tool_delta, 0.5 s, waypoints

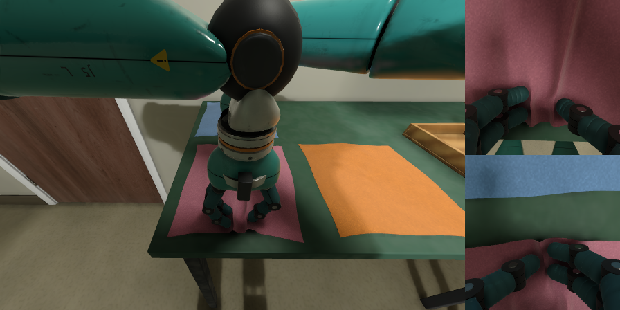R 19 258 350, 1 100 0, 100 -1 -4, 6, tips 0 -11 142, 12 13 144, -12 12 144. L 13 256 147, -1 100 0, 100 1 -3, 27, tips 0 22 146, 12 -22 146, -12 -22 147. Base. Head 0 40. Camera 273, 0 64 76, 100 0 0

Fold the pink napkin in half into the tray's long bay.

R501500501500500500506t500497503i500501501m500502502 L500500502500500500479t500485494i500511497m500512496 B500500500 E500500
